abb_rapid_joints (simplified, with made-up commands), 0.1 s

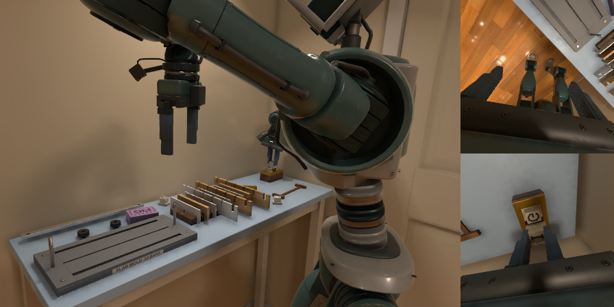R joints 50 109 -82 92 91 -54 -75, 239 -674 85, 5 -19 -98, 87 -47 13, 23. L joints 120 43 -98 123 -65 89 -102, 340 137 300, 0 0 -100, 0 -100 0, 110. Torso joints 458. Base. Camera 97 696 414, 24 -95 -21, -97 -25 4
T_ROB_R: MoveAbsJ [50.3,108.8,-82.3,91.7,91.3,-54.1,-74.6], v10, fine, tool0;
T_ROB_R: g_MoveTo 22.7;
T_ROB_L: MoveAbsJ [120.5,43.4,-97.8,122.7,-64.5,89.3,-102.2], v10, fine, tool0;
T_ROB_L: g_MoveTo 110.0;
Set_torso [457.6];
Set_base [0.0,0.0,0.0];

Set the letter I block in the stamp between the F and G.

T_ROB_R: MoveAbsJ [49.8,108.0,-83.2,91.3,91.1,-52.7,-74.2], v60, fine, tool0;
T_ROB_R: g_MoveTo 0.0;
